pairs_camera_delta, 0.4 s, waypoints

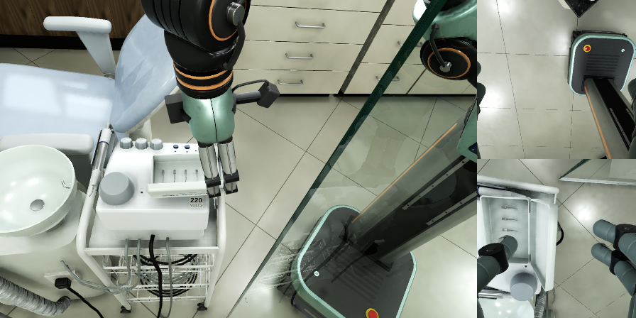R -35 7 445, 0 61 80, 26 77 -59, 67, tips 0 -45 146, 12 40 147, -12 40 147. L 663 332 342, -13 57 81, -79 -55 26, 126, tips 0 75 145, 12 -74 147, -12 -74 147. Camera 1424, 13 -57 -81

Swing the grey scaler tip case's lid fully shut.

R: position x=-23 y=+22 z=-1 rotation rx=-1.2 ry=+4.3 rz=+4.3 grip=-16 thumb thumb_x=+0 thumb_y=+14 thumb_z=-2 index index_x=+0 index_y=-9 index_z=-1 middle middle_x=+0 middle_y=-9 middle_z=-1 | L: position x=+0 y=+0 z=+0
